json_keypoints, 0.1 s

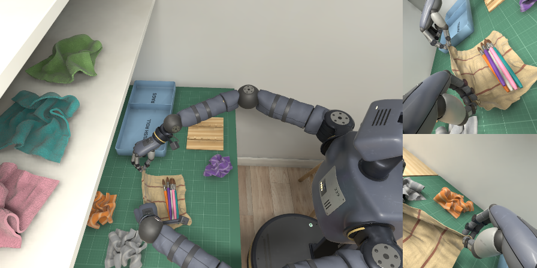R 771 -152 874, 17 29 -94, 91 33 26, 0, tips 16 42 123, 23 55 125, 6 55 124, -10 42 58, -22 41 52. L 708 56 840, 12 4 -99, -31 95 0, 0, tips 16 -42 122, 23 -57 124, 7 -58 124, -10 -43 56, -22 -42 51. Base. Camera 513 447 1840, 3 -63 -78, -100 -4 0
{"right": {"points": [750.8, -186.5, 987.5, 761.8, -155.5, 871.6, 779.9, -149.0, 876.8], "thumb": [15.9, 41.9, 122.7], "index": [23.4, 55.3, 125.1], "middle": [6.3, 54.6, 124.3], "ring": [-10.0, 42.0, 57.7], "little": [-21.6, 41.3, 52.4]}, "left": {"points": [694.1, 52.2, 958.8, 705.0, 66.2, 839.7, 711.2, 46.8, 839.7], "thumb": [15.6, -42.3, 121.9], "index": [23.4, -57.3, 124.1], "middle": [6.6, -57.9, 123.7], "ring": [-10.4, -43.2, 55.6], "little": [-22.0, -41.8, 51.0]}, "base": [0.0, 0.0, 0.000]}

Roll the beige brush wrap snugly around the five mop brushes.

{"right": {"points": [744.9, -186.6, 985.1, 758.3, -156.8, 869.2, 776.6, -150.4, 874.7], "thumb": [15.4, 43.4, 122.5], "index": [23.1, 53.9, 124.6], "middle": [6.3, 53.8, 124.0], "ring": [-10.5, 41.5, 58.2], "little": [-21.2, 40.7, 52.4]}, "left": {"points": [690.4, 52.9, 958.6, 701.2, 66.8, 839.5, 707.3, 47.7, 839.5], "thumb": [15.9, -44.9, 120.9], "index": [22.8, -56.0, 123.7], "middle": [6.4, -56.5, 123.3], "ring": [-10.6, -43.6, 55.3], "little": [-21.5, -41.5, 51.6]}}
